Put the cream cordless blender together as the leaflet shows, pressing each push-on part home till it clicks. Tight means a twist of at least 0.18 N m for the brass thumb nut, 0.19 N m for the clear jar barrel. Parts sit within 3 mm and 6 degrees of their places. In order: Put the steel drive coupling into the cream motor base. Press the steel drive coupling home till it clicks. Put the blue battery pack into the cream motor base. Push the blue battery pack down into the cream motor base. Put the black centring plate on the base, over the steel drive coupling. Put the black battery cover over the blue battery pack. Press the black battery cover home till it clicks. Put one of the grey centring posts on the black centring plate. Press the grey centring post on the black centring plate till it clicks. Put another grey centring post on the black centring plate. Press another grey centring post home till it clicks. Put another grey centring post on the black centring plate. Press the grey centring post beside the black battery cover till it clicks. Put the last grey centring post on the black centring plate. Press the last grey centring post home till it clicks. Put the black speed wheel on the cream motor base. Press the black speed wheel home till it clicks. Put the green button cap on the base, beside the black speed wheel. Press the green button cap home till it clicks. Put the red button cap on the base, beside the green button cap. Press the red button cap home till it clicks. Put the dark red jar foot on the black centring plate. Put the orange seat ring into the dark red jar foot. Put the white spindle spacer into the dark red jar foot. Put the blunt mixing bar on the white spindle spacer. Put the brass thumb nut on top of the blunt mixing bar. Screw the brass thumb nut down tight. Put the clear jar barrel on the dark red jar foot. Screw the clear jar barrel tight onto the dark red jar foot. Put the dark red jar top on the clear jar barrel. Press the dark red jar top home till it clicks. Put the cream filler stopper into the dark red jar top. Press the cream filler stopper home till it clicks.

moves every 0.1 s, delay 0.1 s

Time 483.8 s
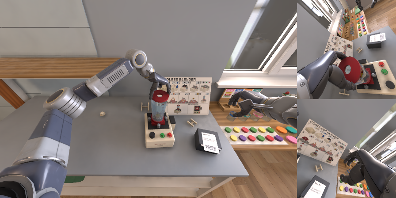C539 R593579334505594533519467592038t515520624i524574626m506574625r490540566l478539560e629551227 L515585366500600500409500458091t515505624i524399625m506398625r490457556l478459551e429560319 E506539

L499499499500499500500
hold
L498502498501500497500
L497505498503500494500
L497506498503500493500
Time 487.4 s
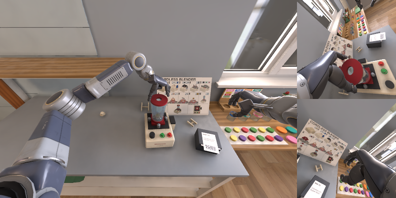C539 R593579334505594533519467592038t515520624i524574626m506574625r490540566l478539560e629551228 L514587366500600500409500458096t515512623i524398626m507394626r490459564l478460558e428562318 E506539

L498500499
Ll500501501
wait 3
Lt500486502i500506500m500508500
Lt500483502i500509500m500512500
Lt500484501i500509500m500511500
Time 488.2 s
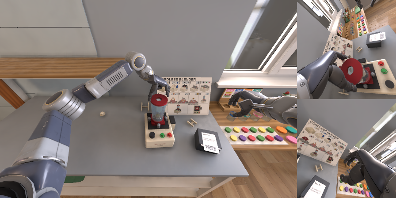C539 R593579334505594533519467592038t515520624i524574626m506574625r490540566l478539560e629551228 L514587366500600500409500458090t515505624i523402626m507398626r490459566l478461560e427562318 E506539

Lt500490500i500509499m500511500
Lt500496500i500503500m500510500
Lt500498500i500503500m500505500
Lt500499500i501500500m500500499
Lt500494500i500503500m500500499l501500499
Lt500499500i500502500m500502500l501500500
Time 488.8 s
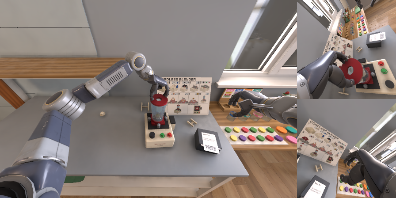C539 R593579334505594533519467592038t515520624i524574626m506574625r490540566l478539560e629551228 L514587366500600500409500458065t515492625i524411626m507412625r490459566l478461560e427562318 E506539

Lt500497500m500503500
L499500499t500503500i500502500
L500501499
L500504499
L499507499
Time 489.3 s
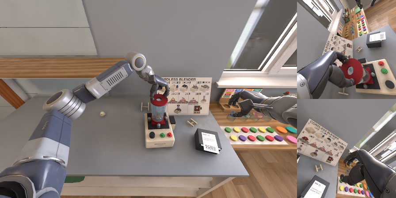C539 R593579334505594533519467592038t515520624i524574626m506574625r490540566l478539560e629551228 L514588366500600500409500458061t515491625i524415626m507415625r490459566l479461560e427562318 E506539

L498509499
L498512500e498505499
L497516500e497504499
L497520500t501499500i500499500m500499501
L496521501
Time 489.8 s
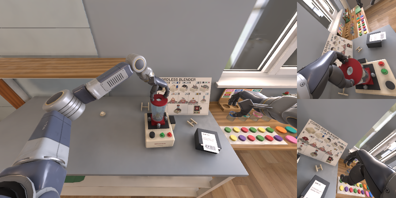C539 R593579335505594533519466592038t515520624i524574626m506574625r490540566l478539560e629551229 L515589367501600501410501457062t514492624i524415625m507415625r490459566l479461560e427562319 E506539

L496522501
hold
hold
L497511500t501490501i500508500m500508501
L497500499t501495500i500502500m500502500
L492488498499499500500t501489500i500505500m500505500r500500498l500499498
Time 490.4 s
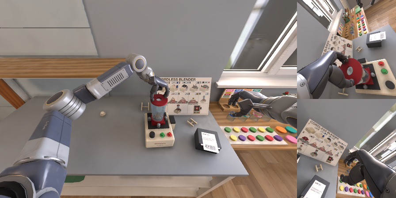C539 R593579335505594533519467592038t515520624i524574626m506574625r490540566l478539560e629551229 L515589367500600500409500458059t515490624i524417625m507415625r490459566l479461560e428562319 E506539

L483478496500497500500t501484498i500507499m499509498r500500497l500500497
L465481492500495500500t501483497i499509499m499509498l501500497e475492491
L449493490500493501500t500501500i500502500m500502500r500500502l500500502e460498483
L463499494500494501500t499504501i500500501m500499501e474501488
L487501498t500499501i500502500m500502501r500500501l500500501
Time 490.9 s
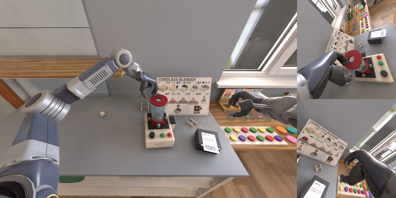C539 R593579334505594533519467592038t515520624i524574626m506574625r490540566l478539560e629551228 L498583363499600500414499450036t516476623i523425625m506424624r490460565l479461558e416560314 E506539

L501501500499500500500t500503501i500502500m500502501r500500501l500500501
hold
hold
hold
L488500498
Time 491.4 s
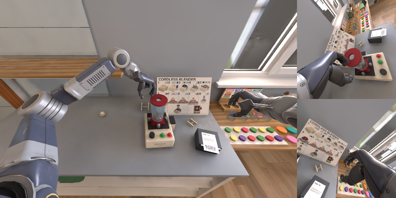C539 R593579334505594533519467592038t515520624i524574626m506574625r490540566l478539560e629551228 L498583363499600499414499449039t515480624i523426625m506425625r490460566l478461560e414560312 E506539

L476503498500498500500
L464511498500496500500
L456519498499493501500e470513479
L454524498499491502500e471513477
L455525497498490502500e475515477
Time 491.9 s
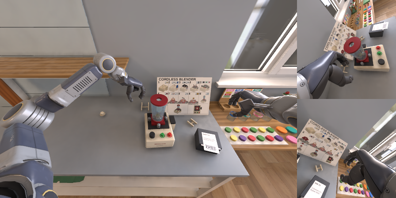C539 R593578334505594533519467592038t515520624i524574626m506574625r490540566l478539560e629551228 L481589362498600498418497442040t515481624i523426625m506425625r490460566l478461560e405564306 E506539

L457527497497489503500e478515477
L458530498498489503500e481512478
L461532502498489503500
L463533507498488502500
L463532513499488501500
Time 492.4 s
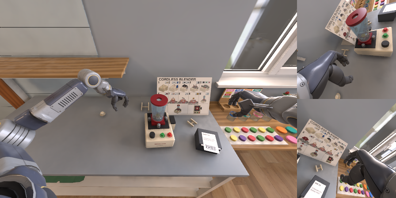C539 R593579334505594533519467592038t515520624i524574626m506574625r490540566l478539560e630551228 L458606362494600493433491427040t515481624i523426625m506425625r490460566l478461560e393573293 E506539

L463530518499489501500
L463528521500490500500e498510493
L463526523502491500500
L463525524503491499500
L463524525503492499500
